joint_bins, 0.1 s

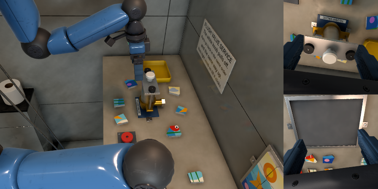R joints 24 -11 125 0 -114 -24, 327 -324 198, 0 0 -100, 0 100 0, 94. L joints -9 4 113 0 -112 0, 456 156 221, 8 -2 -100, 16 99 -1, 94. Torso joints 827. Base. Camera 253 -473 722, 25 68 -69, 96 -29 6

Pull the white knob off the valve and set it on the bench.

128 128 128 128 128 128 255 128 128 126 128 129 128 255 128 128 128 128
